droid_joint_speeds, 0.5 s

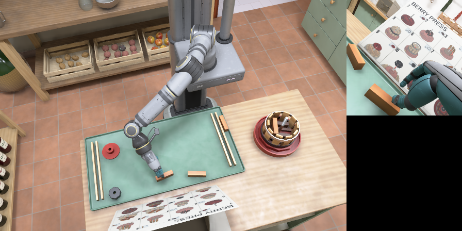R joints 23 70 -46 64 106 73 -100, 553 -320 68, 25 19 -95, 95 15 28, 12, tips 13 22 104, 13 56 105, 6 37 62. Torso joints 585. Base. Camera 942 -305 1128, -51 8 -85, 24 97 -5

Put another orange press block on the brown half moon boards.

[0.01, 0.01, 0.01, -0.02, 0.00, -0.01, 0.00, 0.85, 0.000, 0.000, 0.000, 0.000, 0.000, 0.000, 0.000, 0.000, 0.000, 0.000, 0.000, 0.000, 0.000]
